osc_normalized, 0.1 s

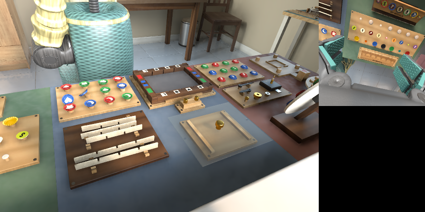R 615 -401 311, 0 0 -100, 0 -100 0, 112. Camera 1049 -156 381, -70 37 -61, 41 91 7

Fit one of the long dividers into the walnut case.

[0.001, 0.000, 0.000, 0.000, -0.001, 0.000, -0.28]
